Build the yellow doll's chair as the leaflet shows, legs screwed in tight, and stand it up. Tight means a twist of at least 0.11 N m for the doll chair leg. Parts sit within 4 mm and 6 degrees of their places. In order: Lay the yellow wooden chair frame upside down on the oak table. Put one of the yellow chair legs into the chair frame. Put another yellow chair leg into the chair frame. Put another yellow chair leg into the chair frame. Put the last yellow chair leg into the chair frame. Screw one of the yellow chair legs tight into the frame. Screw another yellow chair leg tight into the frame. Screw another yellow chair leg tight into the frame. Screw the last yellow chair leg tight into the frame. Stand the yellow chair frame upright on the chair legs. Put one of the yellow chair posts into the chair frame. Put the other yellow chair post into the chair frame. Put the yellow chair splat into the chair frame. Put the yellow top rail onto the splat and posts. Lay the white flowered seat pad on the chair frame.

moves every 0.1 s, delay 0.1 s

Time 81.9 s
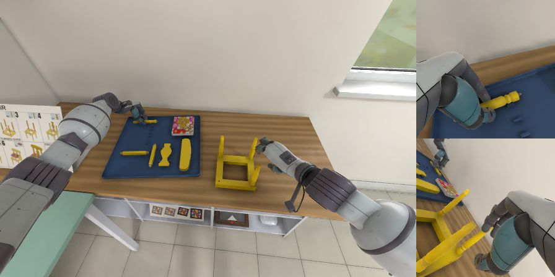C546 R557629353499582558448450569046t522525653i530591654m505591654e651605221 L405661447534594502503501400004t522461654i524428655m509445582e389599307 E506546

L501475498500501500500t501491498i501507498m500499497
L507473492503504502500t502493499i501505499m500499499
L516477483508508504500m500500502e475505476
L527485472513513505500m500500503
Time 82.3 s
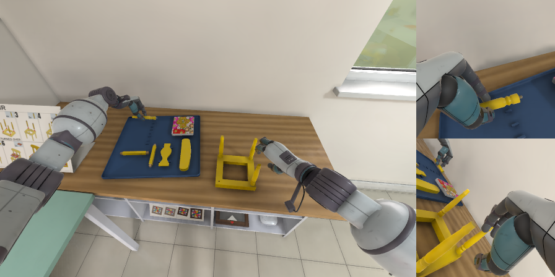C546 R557629353499582558448450569046t522525653i530591654m505591654e651605221 L407652445532595504500505400005t521461654i524427655m509444579e385598305 E506546

L535490463516517506500t502493498i501508497
L539493458518519507500t502492498i501509497
L541494457519520507500t502491497i501509497m500500498
L541494458519520506500t502489497i501509497
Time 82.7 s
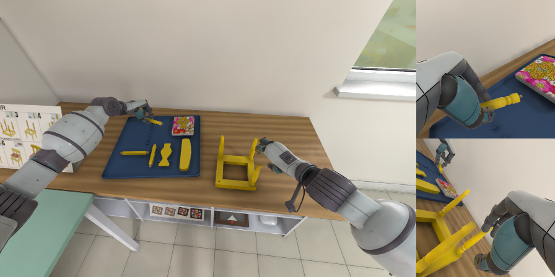C546 R557629353499582558448450569046t522525653i530591654m505591654e651605221 L422647431524595520474526407005t522461654i524428655m509445582e373604289 E506546

L540495458518520506500t502488497i501510497
L539495458518520507500m500500499
L540495458518520507500e482496475
L540495459519520507500m500500499
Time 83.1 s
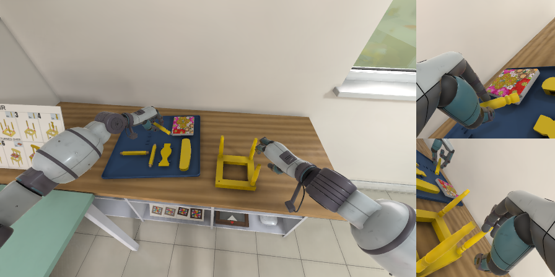C546 R557629353499582558448450569046t522525653i530591654m505591654e651605221 L439644414522590539447544428004t522461654i524428655m509445580e365607274 E506546

L539495459519520507500
L539497458518521507500
L539496459518521507500
L539495459519520507500
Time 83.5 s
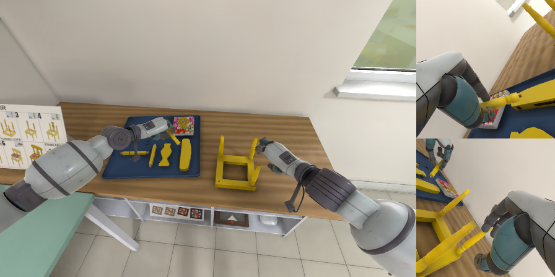C546 R557629353499582558448450569046t522525653i530591654m505591654e651605221 L455642397525579555425552460004t522461654i524428655m509445579e358604267 E506546

L539495459519520507500
L538495459519520507500
L539495460519520507500
L539496460519520508500
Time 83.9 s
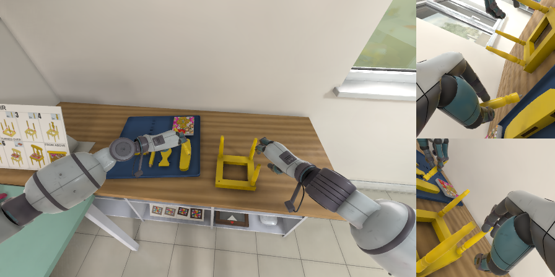C546 R557629353499582558448450569046t522525653i530591654m505591654e651605221 L472639381534566568413549497004t522461654i524428655m509445579e357606261 E506546

L538495461519520508500
L538495462519520508500
L538496461518520508500
L538495461518520508500e510510502
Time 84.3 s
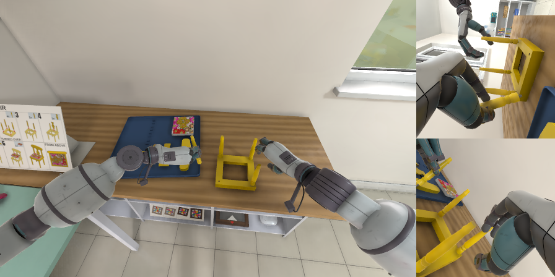C546 R557629353499582558448451569046t522525653i530591654m505591654e651605221 L488636365546551572412533533004t522461654i524427655m509445579e362615256 E506546

L538495462519520508500e509507506
L536497464518520507500e510506509
L533499467516518507500e510506509
L526504474513514506500
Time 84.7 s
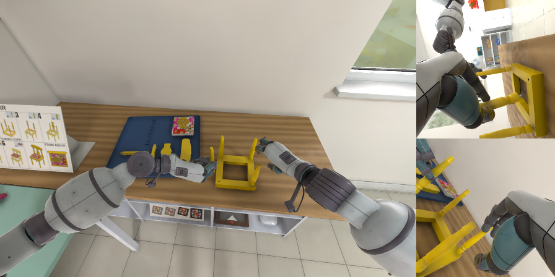C546 R557629353499582558448451569046t522525653i530591654m505591654e651605221 L504634349561538569423511562004t522461654i524427655m509445579e366618257 E506546

L516513484508509504500
L507516493
L502513498t503492498i501508498
R500500500 L500508500500501500500t502494499i501505499m500500501
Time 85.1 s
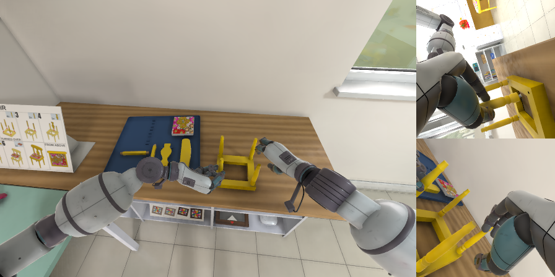C546 R557629353499582558448451569046t522525653i530591654m505591654e651605221 L511638343567534566429500571004t522461654i524427655m509445579e369621258 E506546

L500504500i501506498m500500503
Lt501494499
Lm500500503
hold
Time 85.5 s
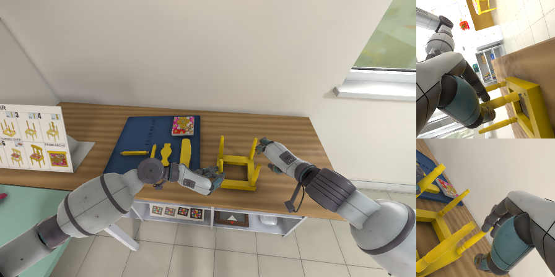C546 R557630353499582558448450569046t522525653i530591654m505591654e651605221 L511640343567534566430500571005t523461654i524427655m509445582e370622258 E506546

L499501501
L499502501
L499503501
L499503501
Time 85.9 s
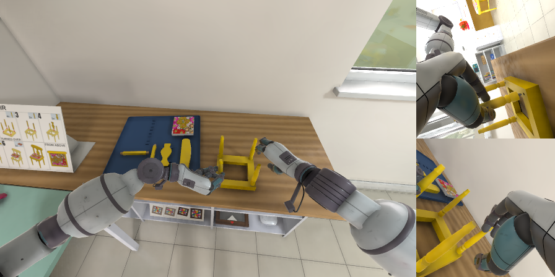C546 R557630353499582558448451569046t522525653i530591654m505591654e651605221 L510641343567534566430500571005t523461654i524427655m509445583e370622258 E506546

hold
L500502500
L500502500
L500502500
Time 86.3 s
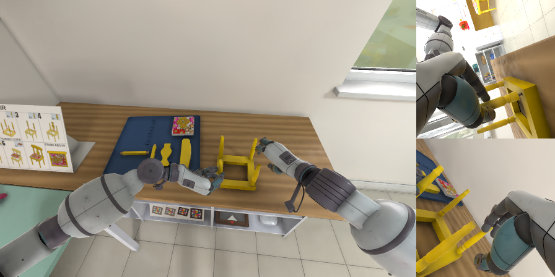C546 R557630353499582558448450569046t522525653i530591654m505591654e651605221 L510642343567534566430500571005t523461654i524427655m509445583e370622257 E506546

L500502500
L500502500
hold
hold
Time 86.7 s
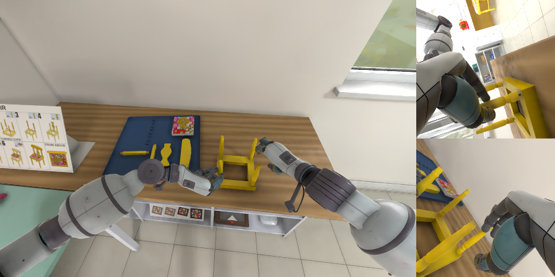C546 R557630353499582558448451569046t522525653i530591654m505591654e651605221 L510642343567534566430500571005t523461654i524427655m509445583e371623257 E506546

L500501500501500500500
L500502499t500495499i500504499
Lt500498500i500501500
Lt500501500i500499500
hold
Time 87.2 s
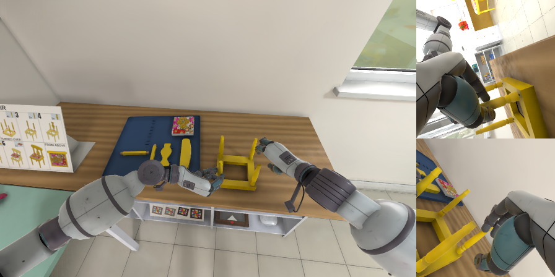C546 R557630353499582558448451569046t522525653i530591654m505591654e651605221 L510643343567534566430500571006t522462654i524427655m509445583e371623257 E506546

Lt500501500i500499500
Lt500501500
Lt500503500i499497500
Lt500506499i499492499m500500502
Lt500507499i499490499m500499504
Lt499503499m500499504
Lm500500503
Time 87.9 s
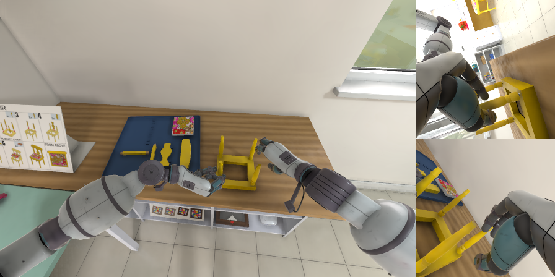C546 R557630353499582558448450569046t522525653i530591654m505591654e651605221 L510643343567534566430500571016t522468654i523419654m509445585e371623257 E506546

Lm500500503
hold
Lm500500503
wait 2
L496499497m500501502
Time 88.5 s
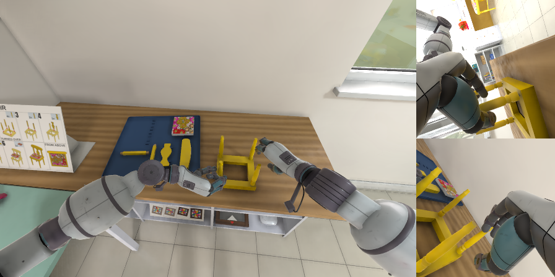C546 R557630353499582558448451569046t522525653i530591654m505591654e651605221 L510643343567534566430500571019t522469653i523415654m509444591e371623257 E506546

L492497493500501500500
L487494488
L484491484
L485492485m500500501
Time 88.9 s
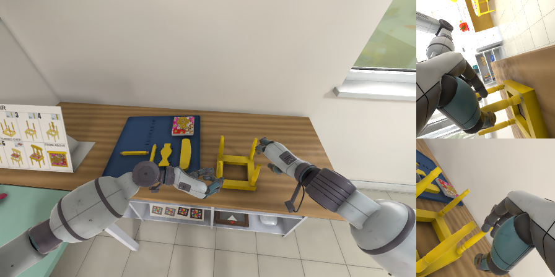C546 R557630353499582558448450569046t522525653i530591654m505591654e651605221 L506641339568534566430500572018t522469653i523415654m509445592e367621254 E506546

L490495490
L495498496
hold
hold
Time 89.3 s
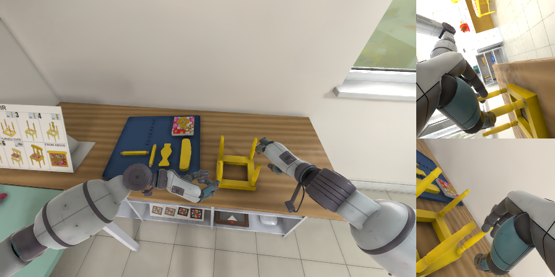C546 R557630353499582558448450569046t522525653i530591654m505591654e651605221 L503639336568534566430500572018t522469653i523415654m509446593e362617250 E506546

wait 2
Lt500504501i500494502m499500505
Lt499518503i501483503m498494527
Lt500529502i504470502m498466552
Lt500538498i509464498m500438553
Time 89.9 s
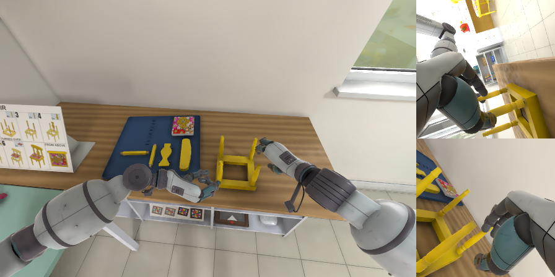C546 R557630353499582558448450569046t522525653i530591654m505591654e651605221 L503639336568534565431500572027t521474654i523408656m507446602e362617250 E506546

Lt501529496i506476497m502439532
Li507486497m502456509
Lm501479500
hold
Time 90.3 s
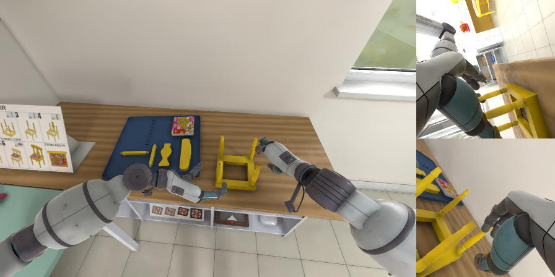C546 R557630353499582558448450569046t522525653i530591654m505591654e651605221 L503639336568534565431500572115t522512652i531373655m509380655e362617250 E506546

R500500501t500501500i500499500m500499500 L501499499t500499500i501501500m500502499
R499498504501498502500t500505500i500496500m500495500 L502495498495501502500t500495501i500505500m500508500
R497496509503496505500t500508500i500492500m500492500 L505489497488501504500t500492501i500507500m500511500e497487524
R496493514506494508500t500510500i500490500m500490500 L509480496479500507500t499490501i500506499m500511501e499482538
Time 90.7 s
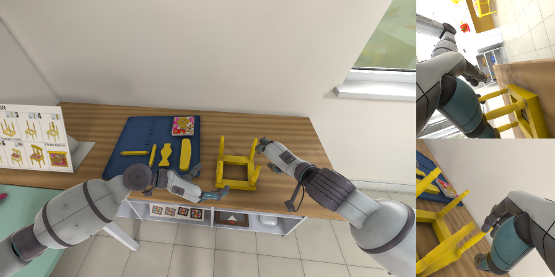C546 R557629354498581558447450568043t522526653i530590654m505589654e651605221 L503638335568536564431501572115t522511652i534378656m509375654e362617251 E506546

R494492517508492510500t500509500i500490500m500495500 L512474494471500510500t499490500i500504498m500511500
R494491518509490511500t500503500i500496500m500495500 L514470494468498512500t500490500i500505499m500511500
R493492517508487512500t500502500i500497500m500496500 L514470494468496515500t500490500i500507500m500511500
R492493515507486511500t500502500 L514470494468494516500t500489500i500510500m500511500
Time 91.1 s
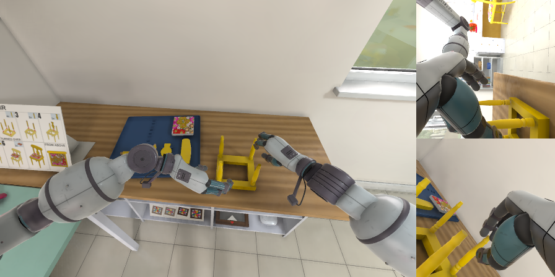C546 R554625360481574565448437557023t522536653i530579654m505580654e651605223 L507630332561565546429519568091t521499653i533385655m509389654e364610269 E506546

R492496512506485510500 L512472495469492518500t500489500i500511500m500511500
R493499510505484509500i500499500 L510475495471490519500t500489500i500510500m500511500
R495501508504483507500t499499500e512465532 L509476496474487520500t500490500i500510500m500511500
R496505505502483504500t500501500e508469532 L508479498477484521500t500490500i500510500m500511500
